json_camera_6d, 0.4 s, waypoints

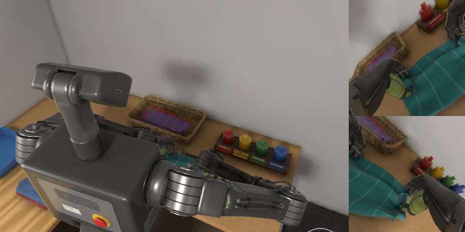R 143 229 1173, 0 73 69, 42 -62 66, 35, tips 15 22 124, 21 72 125, 4 72 125, -13 73 122, -28 74 109. L -30 176 1246, 9 75 65, -53 59 -61, 34, tips 15 -22 124, 21 -72 125, 4 -72 125, -13 -72 121, -28 -74 109. Base. Camera 971, -5 -75 -66
{"right": {"position": [0.143, 0.229, 1.173], "rotation": [-0.907, -0.288, 0.308, 0.421, -0.625, 0.657], "gripper": 0.035, "thumb": [0.015, 0.022, 0.124], "index": [0.021, 0.072, 0.125], "middle": [0.004, 0.072, 0.125], "ring": [-0.013, 0.073, 0.122], "little": [-0.028, 0.074, 0.109]}, "left": {"position": [-0.030, 0.176, 1.246], "rotation": [0.841, 0.290, -0.458, -0.534, 0.589, -0.607], "gripper": 0.034, "thumb": [0.015, -0.022, 0.124], "index": [0.021, -0.072, 0.125], "middle": [0.004, -0.072, 0.125], "ring": [-0.013, -0.072, 0.121], "little": [-0.028, -0.074, 0.109]}, "base": [0.000, 0.000, 0.000]}

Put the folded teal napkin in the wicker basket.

{"right": {"position": [0.143, 0.232, 1.175], "rotation": [-0.907, -0.288, 0.308, 0.422, -0.624, 0.658], "gripper": 0.034, "thumb": [0.015, 0.025, 0.123], "index": [0.021, 0.071, 0.125], "middle": [0.004, 0.072, 0.125], "ring": [-0.013, 0.068, 0.122], "little": [-0.028, 0.070, 0.109]}, "left": {"position": [-0.030, 0.178, 1.247], "rotation": [0.841, 0.290, -0.458, -0.533, 0.589, -0.607], "gripper": 0.034, "thumb": [0.015, -0.025, 0.124], "index": [0.021, -0.070, 0.125], "middle": [0.004, -0.072, 0.125], "ring": [-0.013, -0.068, 0.121], "little": [-0.028, -0.070, 0.109]}, "base": [0.000, 0.000, 0.000]}
